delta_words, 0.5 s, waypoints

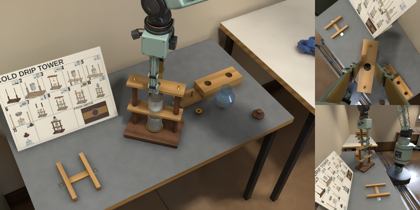R 25 995 1023, 0 100 0, 25 0 97, 57. Base. Camera 1275, 2 74 67, 100 -3 0

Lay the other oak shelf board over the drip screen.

R down 2 open 14 B500500500
